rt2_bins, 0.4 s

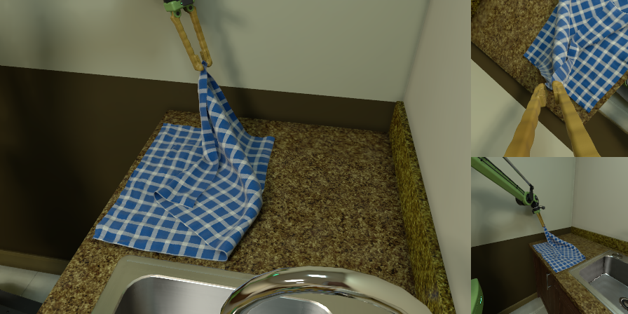R 654 445 1123, 34 -1 -94, -55 -81 -19, 7. Camera 1025 -463 1555, -24 77 -59, 95 30 0

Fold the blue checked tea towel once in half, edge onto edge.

0 94 127 75 125 93 136 241
